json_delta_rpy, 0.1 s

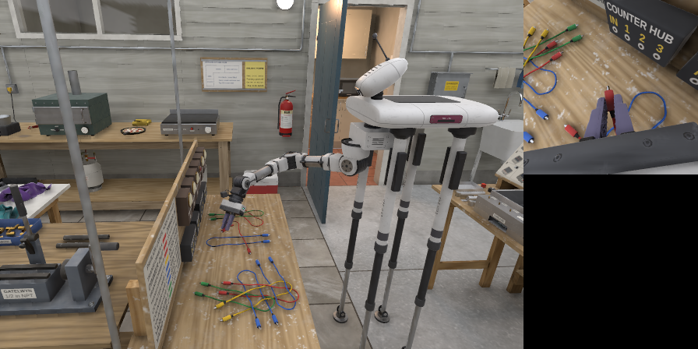R 847 95 108, 37 54 -76, 81 -58 -1, 12. Base. Camera 806 1383 889, -9 -92 -37, -100 9 1

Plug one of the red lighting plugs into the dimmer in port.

{"arm": {"position": {"x": 6.9, "y": -7.8, "z": -0.3}, "rotation": {"roll": -0.1, "pitch": -0.1, "yaw": -6.3}, "grip": 0.00}}
